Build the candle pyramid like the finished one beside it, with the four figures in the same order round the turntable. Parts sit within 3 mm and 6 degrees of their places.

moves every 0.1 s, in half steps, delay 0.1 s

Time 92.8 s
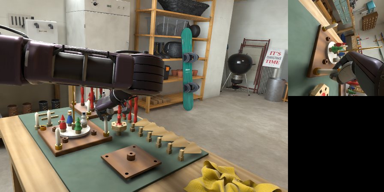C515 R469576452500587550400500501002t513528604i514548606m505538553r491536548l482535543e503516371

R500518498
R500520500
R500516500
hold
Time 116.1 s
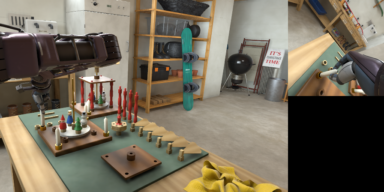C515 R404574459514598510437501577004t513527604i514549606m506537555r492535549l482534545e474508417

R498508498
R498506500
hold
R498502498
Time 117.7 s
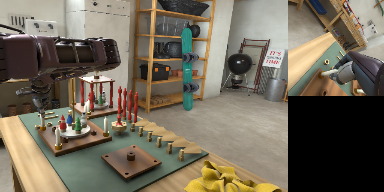C515 R404578459514598510437501577003t513527604i513548606m506538553r492536547l481535543e473511418

R500514498
R500512498
hold
R498500502
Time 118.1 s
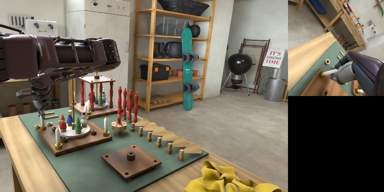C515 R404578459514598511437500577003t513527604i513548606m506538553r492536547l481535543e473511418

R498500500
hold
hold
hold
hold
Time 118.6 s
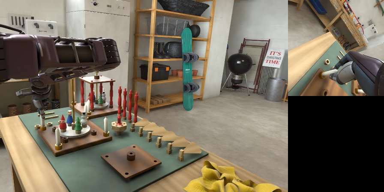C515 R404578459514598510437501577005t513526604i514549606m506538553r492536547l481535543e473511418

Rt502514496i503486495
Rt500503499i500497499
Rt500498500i500501500
Rt500496500i499503500
Rt500494500i499508500m500500501r500500501l500500501
Rt500494500i499509499m500498503r500498503
Rt500498500i500506499m500497505l501498504
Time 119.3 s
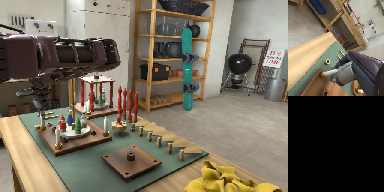C515 R404578459514598510437501577013t513521604i513555606m506538554r492536548l481535544e473511418

Rt500501500i500501500m500500504r500499506l500499503
Rm500500505r500499504l501498503
Rm500500503r500500504l501499502
Rm500499503l501499502
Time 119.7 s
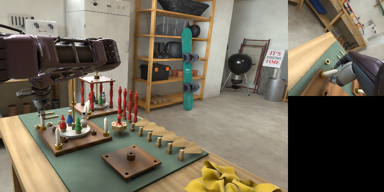C515 R404578459514598510437501577012t513522604i513557606m506536561r492534555l482532549e473511418

Rm499500502r500500502
Rl500500501
Rl500500501
Rm500501501
Rt500498500i500502500
R500482498t500496500i500504500
R500460498
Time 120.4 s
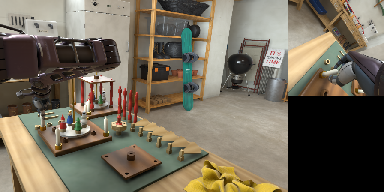C515 R404576459514598510437501577016t513519604i513559606m505537562r492534556l482532550e473510418

R511434507498508502500
R526420519495518507500
R548424537493528511500
R570442550493532511500e531458468
